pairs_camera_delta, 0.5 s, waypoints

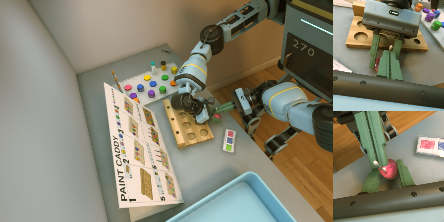R 231 26 783, 81 30 51, 7 80 -59, 35. L 232 -3 757, -86 37 37, -8 -80 60, 1. Base. Camera 683, -8 -59 -80

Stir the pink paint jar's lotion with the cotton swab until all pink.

R: position x=+0 y=+0 z=+0 rotation rx=+0.1 ry=+0.0 rz=+0.0 grip=-4 | L: position x=+10 y=+2 z=-2 rotation rx=+0.1 ry=+0.1 rz=+0.0 grip=-1 | base forward=+0 left=+0 turn_left=+0.0
